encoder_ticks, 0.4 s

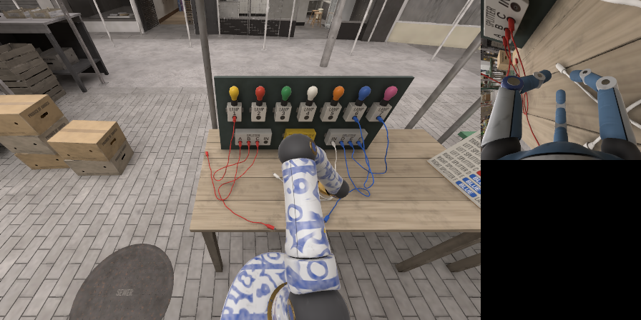R joints -5 62 -45 111 -63 -82 -145, 593 -94 66, 68 48 -56, -46 -31 -83, 35, tips 0 -26 146, 22 13 146, -22 12 146. Torso joints 568. Base. Head 0 46. Camera 21 151 774, 70 0 -72, 0 -100 0
1988,2754,1540,3312,1336,1118,402,35,0,-26,146,22,13,146,-22,12,146,568,0,0,2048,2048,2570

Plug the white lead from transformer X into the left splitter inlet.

1989,2759,1537,3310,1319,1109,394,35,0,-26,147,21,12,146,-21,13,146,568,0,0,2048,2046,2570
